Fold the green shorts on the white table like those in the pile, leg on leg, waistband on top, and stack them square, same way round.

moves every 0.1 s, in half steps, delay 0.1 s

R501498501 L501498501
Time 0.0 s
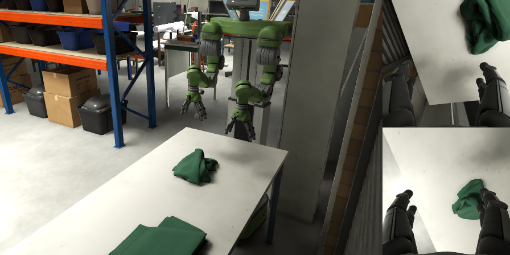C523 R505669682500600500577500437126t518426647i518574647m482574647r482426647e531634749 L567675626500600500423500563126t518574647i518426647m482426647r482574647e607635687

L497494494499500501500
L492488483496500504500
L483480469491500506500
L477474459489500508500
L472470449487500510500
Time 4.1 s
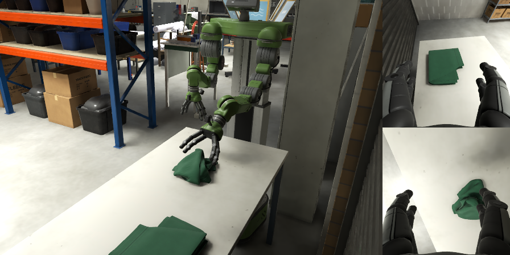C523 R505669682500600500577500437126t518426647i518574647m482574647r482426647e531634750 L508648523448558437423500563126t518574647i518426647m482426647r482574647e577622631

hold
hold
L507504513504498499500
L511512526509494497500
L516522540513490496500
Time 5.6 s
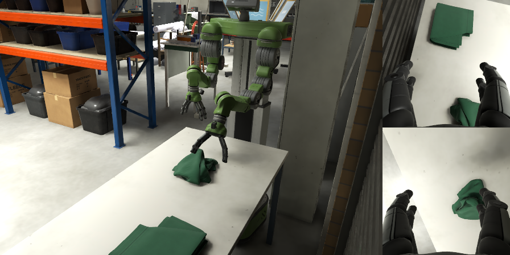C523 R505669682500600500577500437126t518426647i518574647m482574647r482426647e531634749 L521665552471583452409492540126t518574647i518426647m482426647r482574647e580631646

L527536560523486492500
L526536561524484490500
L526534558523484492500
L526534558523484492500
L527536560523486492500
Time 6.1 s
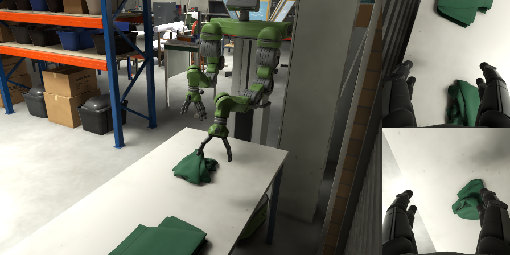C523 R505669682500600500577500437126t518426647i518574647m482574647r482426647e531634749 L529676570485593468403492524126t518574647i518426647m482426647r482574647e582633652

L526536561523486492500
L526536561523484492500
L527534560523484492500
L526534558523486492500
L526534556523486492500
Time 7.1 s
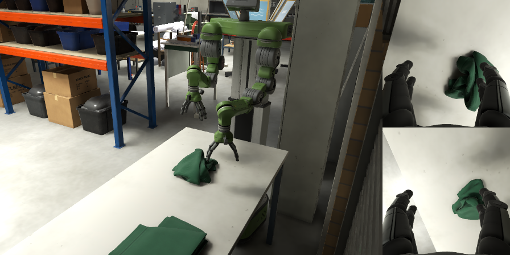C523 R505669682500600500577500437126t518426647i518574647m482574647r482426647e531634749 L542692596499600499400499498126t518574647i518426647m482426647r482574647e587633660

L500500503501500499500
hold
hold
hold
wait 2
L503498500
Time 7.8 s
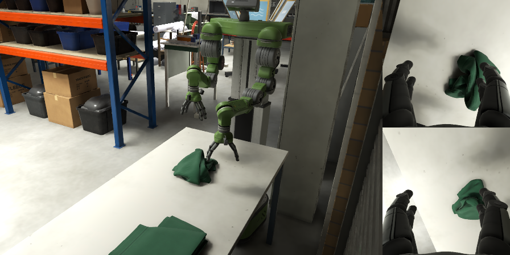C523 R505669682500600500577500437126t518426647i518574647m482574647r482426647e531634749 L542693597500600500400500498126t518574647i518426647m482426647r482574647e586633659

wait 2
L500498503
hold
L499498501500504500500t500499500i500501500m500501500r500499500
L499498501500510500500
L499498501500516500500t500498501i500504501m500504501r500496501
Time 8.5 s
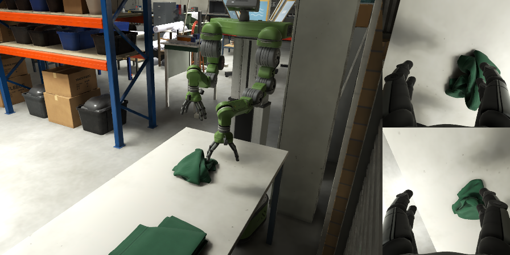C523 R505669682500600500577500437126t518426647i518574647m482574647r482426647e531634749 L542692596500600500400500500126t518573647i518427647m482427647r482573647e586633659

L497500503500524500500t500492503i500513504m500513504r500487504
L494500503500528500500t500498501i500502501m500502501r500498501
L494500503500530500500t500491502i500514503m500514503r500486503
L494500503499532501500t500503498i500496498m500496498r500504498
L494500503499534501500t500500499i500498499m500498499r500502499
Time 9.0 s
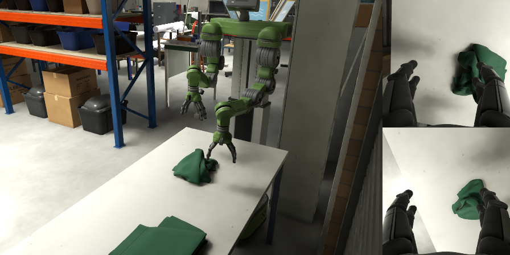C523 R505669682500600500577500437126t518426647i518574647m482574647r482426647e531634749 L541693596501600500402500520118t518568649i518434649m482434649r482566649e585634659

L496500504500534500500t500493501i500510501m500510501r500490501
L494500503500534500500t500499499i500497498m500497498r500503498
L493502504500534500500t500498499i500499498m500499498r500501498
L493502504500532500500t500499499i500497499m500497499r500503499
L494502506500532500500t500488501i500515502m500515502r500485502
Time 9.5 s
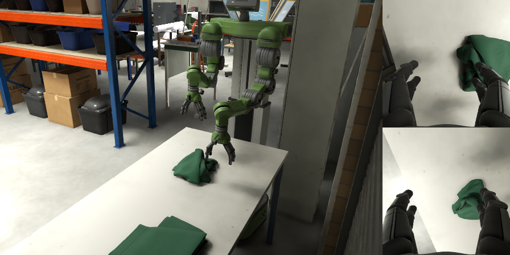C523 R505669682500600500577500437126t518426647i518574647m482574647r482426647e531634749 L538693597500600500415500552114t518565647i518435648m482435648r482565648e585635659

L494502503500534500500t500498499i500502499m500502499r500498499
L494504503500534500500t500500499i500500498m500500498r500500498
L493504504500532500500t500501499i500497499m500497499r500503499
L493504504500532500500t500489501i500514501m500514501r500486501
L493502504499534501500t500499500i500501500m500501500r500499500
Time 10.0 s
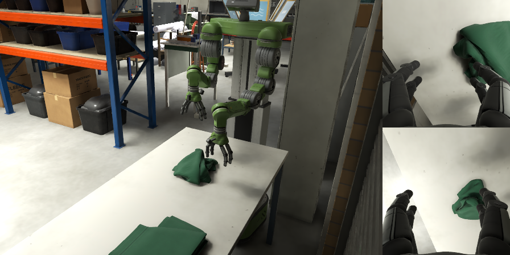C523 R505669682500600500577500437126t518426647i518574647m482574647r482426647e531634749 L537694598501600500434500575104t518560647i518440647m482440647r482560647e584636658

L494504506499534501500t500492500i500513500m500513500r500487500
L494506506500532500500t500504499i500496498m500496498r500505498e496510499
Re499498499 L493504504500532500500t500494500i500509500m500509500r500491500e493512496
L493504504500534500500t500502499i500495499m500495499r500505499
L493504504500534500500t500499499i500500499m500500499r500500499
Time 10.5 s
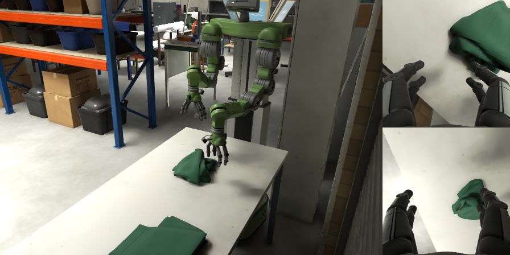C523 R505669682500600500577500437126t518426647i518574647m482574647r482426647e531634749 L535696598500600500459500591087t518553647i518450647m482450647r482550647e583638658

L493504504500532500500i500496499m500496499r500504499
L491506506500532500500t500497500i500503500m500503500r500497500
L491506506500534500500t500498500i500501500m500501500r500499500
L493506504500534500500t500497500i500502500m500502500r500498500
L493506504500532500500t500492500i500509500m500509500r500491500
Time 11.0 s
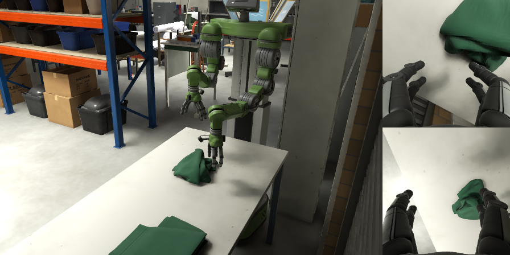C523 R505669682500600500577500437126t518426647i518574647m482574647r482426647e531633750 L532698599500600500489500599087t518552646i518449647m482449647r482551647e581639658

L493508504500532500500t500499500i500501500m500501500r500499500
L493512507500534500500t500492500i500513500m500513500r500487500
L493512507499534501500t500502500i500499500m500499500r500501500
L491514506499534501500t500499500i500504500m500504500r500496500
L491518506500532500500i500496500m500496500r500504500
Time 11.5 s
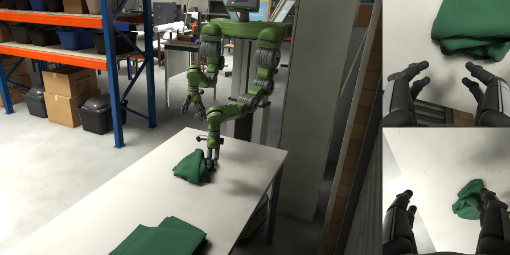C523 R505669682500600500577500437126t518426647i518574647m482574647r482426647e531633750 L530701600500600500519500598073t518546647i518457647m482457647r482543647e581641658

L491522506500532500500
L491522506500534500500t500498500i500499500m500499500r500501500
L493524507500534500500
L491524508500532500500t500498500i500503500m500503500r500498500
L490522507500530500500t500491500i500513499m500513499r500487499
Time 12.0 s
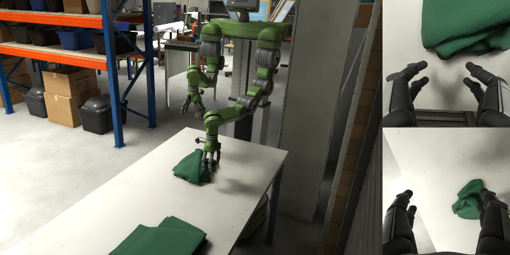C523 R505669682500600500577500437126t518426647i518574647m482574647r482426647e531633750 L528707601501600500548500588074t518545647i518455647m482455647r482545647e579643658

L491518506501526501500t500499500i500501500m500501500r500499500
L496514504500520503500t500492500i500510499m500510499r500490499
L497508503499512501500t500503500i500495500m500495500r500504500
hold
L501500501
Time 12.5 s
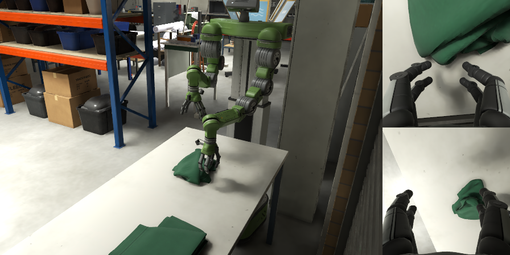C523 R505669682500600500577500437126t518426647i518574647m482574647r482426647e531633750 L526711602500600500563500578060t518539647i518463646m482463646r482537646e578645659

L501498501500500500500r500503500
L501498501
L501500501
L501506501
L501510501
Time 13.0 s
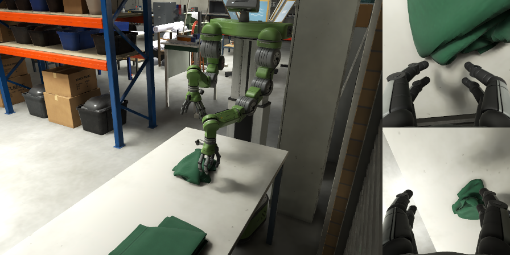C523 R505669682500600500577500437126t518426647i518574647m482574647r482426647e531633750 L526711602500600500563500577070t518543647i518457647m482457647r482542647e578645659

L500510503
L501512504
L501510501
L501510501
L501510501
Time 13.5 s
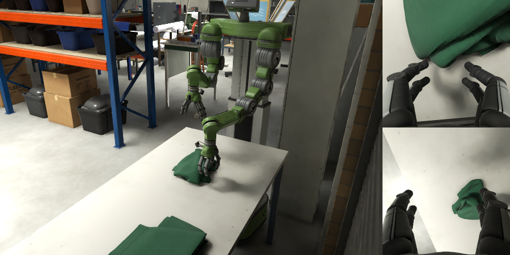C523 R505669682500600500577500437126t518426647i518574647m482574647r482426647e531633750 L526715602500600500563500578070t518543647i518457647m482457647r482542647e578645658

L501510501
L500510500
L499510501
L500510503
L501510501
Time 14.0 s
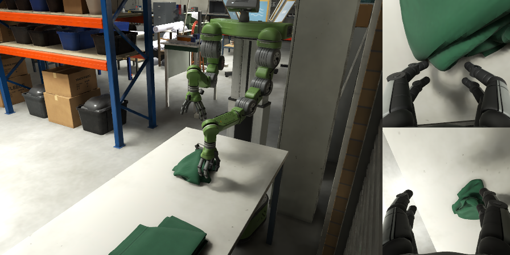C523 R505669682500600500577500437126t518426647i518574647m482574647r482426647e531633750 L525718602500600500563500577070t518543647i518457647m482457647r482542647e578646658

L503510503
L501510501
L500510503
L500510503
L501510501
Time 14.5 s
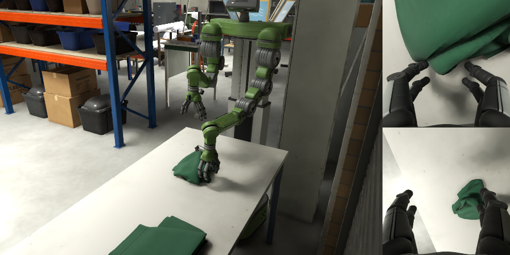C523 R505669682500600500577500437126t518426647i518574647m482574647r482426647e531633750 L525721602500600500563500578070t518543647i518457647m482457647r482542647e578646658

L501510501
L501510501
L501510501
L501510501
L500510503
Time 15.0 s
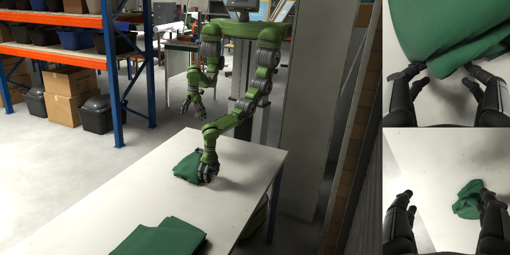C523 R505669682500600500577500437126t518426647i518574647m482574647r482426647e531633750 L525724602500600500563500578070t518543647i518457647m482457647r482542647e577647658

L500510503
L501510501
L501510501
L501510501
L500510503
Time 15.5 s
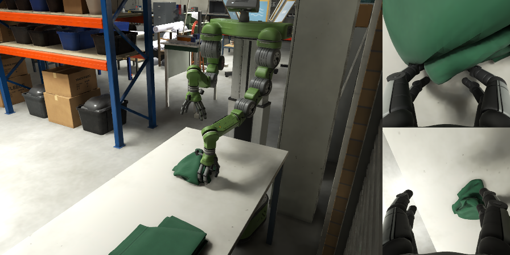C523 R505669682500600500577500437126t518426647i518574647m482574647r482426647e531633750 L525727602500600500563500578070t518543647i518457647m482457647r482542647e577647657

L500510503
L501510501
L501512501
L501512501
L501498501500500500500
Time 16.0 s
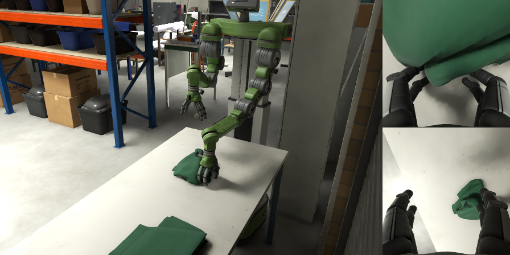C523 R505669683500600500577500437126t518426647i518574647m482574647r482426647e531633750 L525729602500600500563501577069t518543647i518458646m482457647r482543646e577647657

L503498503i500499501
hold
hold
hold
hold
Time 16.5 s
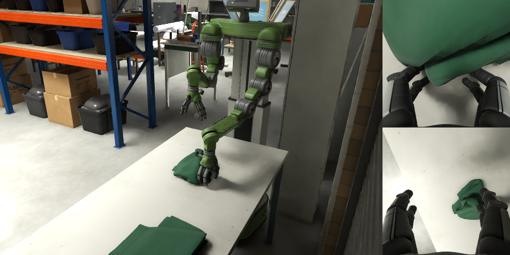C523 R505669682500600500577500437126t518426647i518574647m482574647r482426647e531633749 L525729602499600500563501577070t518543647i518457647m482457647r482543647e577648657

Lt500498500i500501500m500502500r500498500
Lt500497500i500504500m500504500r500496500
Lt500488499i500518498m500518498r500483498
Lt500497500i500503500m500502500r500497500
Lt500489499i500515498m500515498r500485498
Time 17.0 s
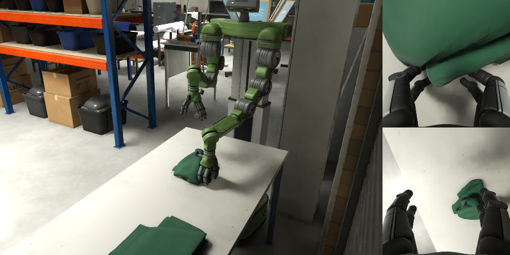C523 R505669682500600500577500437126t518426647i518574647m482574647r482426647e531633750 L525729602500600500563501578056t518536646i518465646m482466646r482534646e577647657

L503502503t500478495i500528492m500527492r500472492
Lt500479495r500472492
Lt500487497i500516496m500516496r500485496
L500500500t500496501i500503502m500502502r500498502
L500502500t500500502i500496504m500495504r500505504
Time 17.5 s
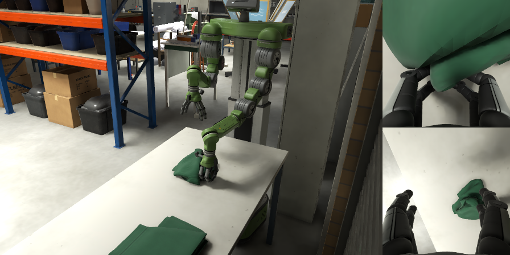C523 R505669682500600500577500437126t518426647i518574647m482574647r482426647e531633750 L525729603500600500563500577013t518517643i518488640m482491640r482510640e577648657

L501504501t500500502i500496504m500495504r500505504
L501504501m500496503
Lt500500501i500496503m500497502
Lt500503501i500493503m500495501r500504501
Lt500509501i500487503m500489501r500510501
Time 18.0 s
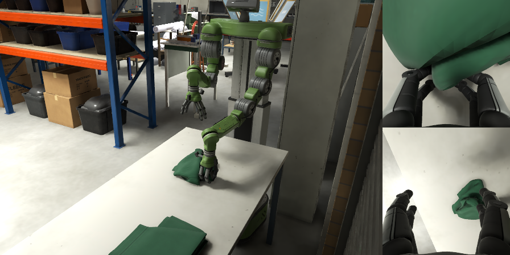C523 R505669683500600500577500437126t518426647i518574647m482574647r482426647e531633749 L525729602499600500563501577014t518518645i518487643m482485645r482515645e577647657

Lt500513501i500482503m500485501r500515501
L503504503t500513501i500481503m500486501r500515501
Lt500511501i500482503m500488501r500513501
L503504503t500507501i500483503r500510501
Lt500502500i500484502m500498500r500507501
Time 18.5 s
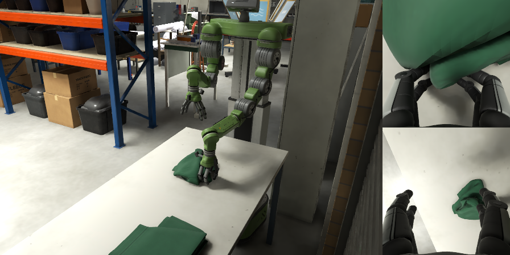C523 R505669683500600500577500437126t518426647i518574647m482574647r482426647e531634749 L525729602499600500563501577043t518533646i518474645m482468646r482531646e577647657

L503504503t500498500i500492503m500502500r500502501
L503504503t500495500i500500502m500505500r500496501
Lt500495500i500503501r500495500
L503504503r500495500
Lt500491498i500513498m500512497r500487497
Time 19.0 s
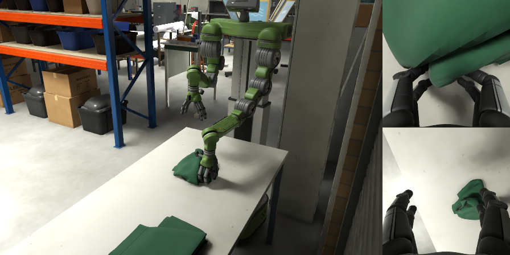C523 R505669682500600500577500437126t518426647i518574647m482574647r482426647e531634749 L525729602499600499563501577044t518530647i518470646m482471647r482531647e577648657

Lt500481494i500527492m500526491r500474491
Lt500476491i500535487m500534486r500467487
Lt500479492i500529488m500528488r500472488
L501500501t500490498i500512497m500511498r500489498
L501502501t500495500i500503501m500504501r500496501
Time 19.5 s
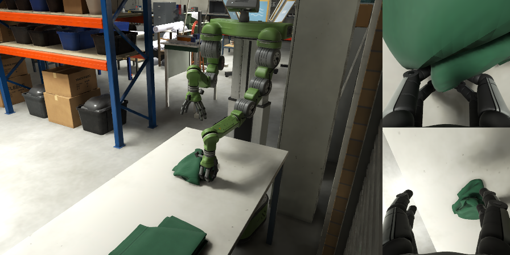C523 R505669682500600500577500437126t518426647i518574647m482574647r482426647e531633750 L525730603500600500563500578005t518513642i518493640m482492640r482510640e577648657

Lt500498501i500500502m500500502r500500502
L501504501t500499501i500499503m500499502r500501502
Lt500499501i500497503m500498502r500502502
Lt500500501i500496503m500497502r500503502
Lr500502501
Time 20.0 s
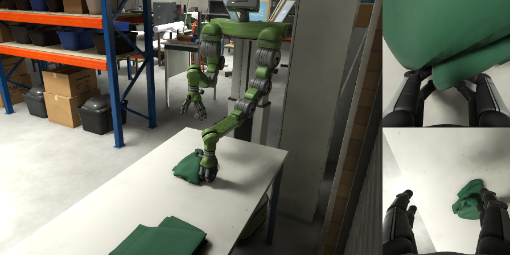C523 R505669683500600500577500437126t518426647i518574647m482574647r482426647e531633749 L525729602499600500563501577008t518514645i518491643m482490644r482513645e577647657

Lt500501500i500495502m500496501r500503500
L503504503t500504501i500492503m500493501r500505501
Lt500507501i500489503m500491501r500508501
Li500488503m500492501
Lt500506501i500487503r500506501
L503504503t500501501i500493503m500500501r500501501
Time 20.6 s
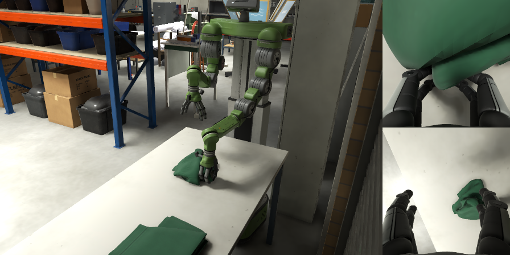C523 R505669683500600500577500437126t518426647i518574647m482574647r482426647e531634749 L525729602499600500563501577015t518518646i518487644m482482646r482518646e577647657

Lt500495499i500504500m500508498r500493498
Lt500484494i500520493m500523491r500477491
Lt500474488i500533483m500535481r500465482
Lt500476488i500531482m500531482r500469482
Lt500478489i500529483m500528483r500472484
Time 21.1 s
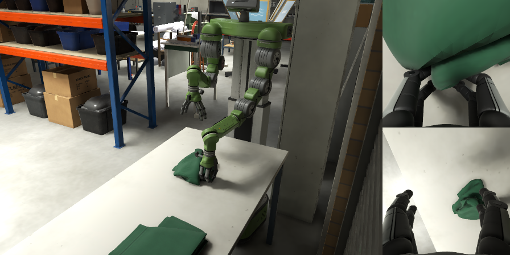C523 R505669682500600500577500437126t518426647i518574647m482574647r482426647e531634749 L525730602499600500563501578004t518512644i518492642m482492642r482509642e577648657

Lt500480490i500527485m500527485r500473485
Lt500481491i500526486m500525486r500475486
L501504501t500483491i500524487m500524487r500476487
Lt500484493i500522489m500522489r500478489
Lt501485494i500520491m500520491r500480491
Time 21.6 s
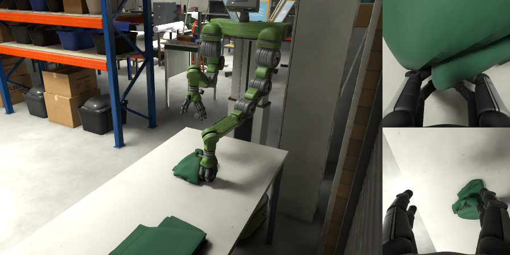C523 R505669683500600500577500437126t518426647i518574647m482574647r482426647e531633750 L525730602499600500563501578003t518511644i518492642m482492643r482508642e577647657

Lt501487494i500518491m500518491r500482491
L504506501t500485493i500520490m500520490r500480490
Lt500476487i500531481m500531480r500469480
L503504503t500475486i500532480m500532479r500468479
hold
Lm500532479r500467479
Li500533479
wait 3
Lm500533478
hold
hold
L506496500
L509486497
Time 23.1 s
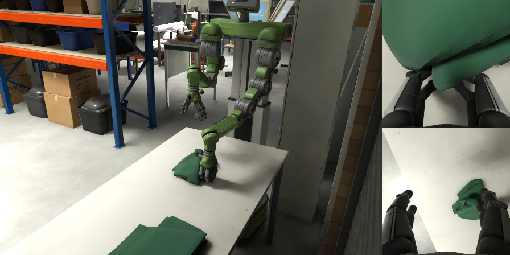C523 R505669683500600500577500437126t518426647i518574647m482574647r482426647e531633749 L525729602499600500563501577002t518511644i518493643m482492644r482508643e577647657

L511474495
L513462493
L513452493
L514448495
L516448493
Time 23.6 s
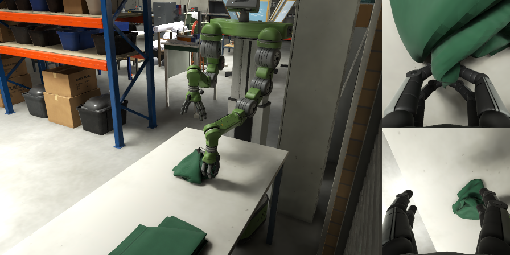C523 R505669682500600500577500437126t518426647i518574647m482574647r482426647e531633750 L528721601499600500563501577002t518511644i518493643m482492644r482508643e579647658

L516450493501498499500
L516450493501490499500
L514448495500482500500
L516450496500478500500
L517450495501478499500
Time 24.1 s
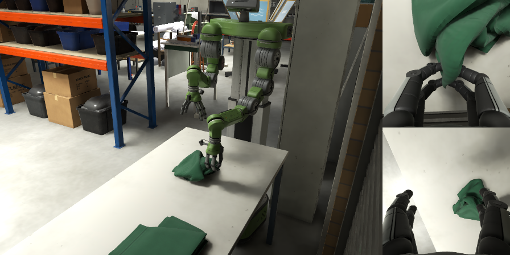C523 R505669682500600500577500437126t518426647i518574647m482574647r482426647e531633750 L531709599500600500558500581002t518511644i518493643m482492644r482508643e581644658

L518450496501478499500
L517448497500478500500t501475486
L516450499500476500500
L516450499501476499500
L518450499501476499500
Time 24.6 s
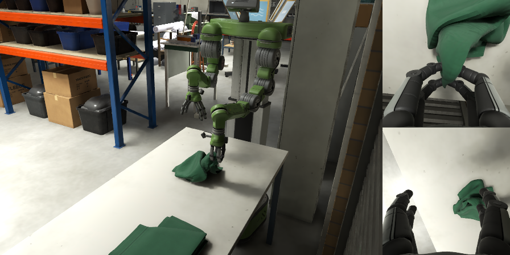C523 R505669682500600500577500437126t518426647i518574647m482574647r482426647e531633750 L536695598500600499538500592002t518511644i518493643m482492644r482508643e583640659

L518448499501478501500
L518450502501478501500
L520450503501478499500
L520450503501476499500
L520450503500476500500
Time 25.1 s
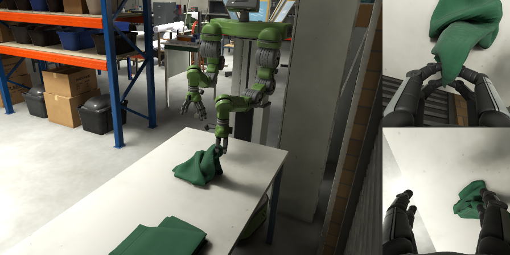C523 R505669682500600500577500437126t518426647i518574647m482574647r482426647e531633750 L540684597500600500521500598002t518511645i518493643m482492644r482508643e585634659

L520450503500476500500e506480500
L518450505500478500500
L518452505500480500500
L518456505503480500500
L515464504503484500500
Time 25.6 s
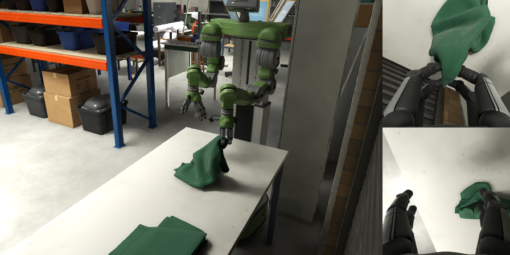C523 R505669682500600500577500437126t518426647i518574647m482574647r482426647e531633749 L545671598500600500501500600002t518511645i518493643m482492644r482508643e587628660

L510474504500488500500
L506486503
L503492503
hold
hold
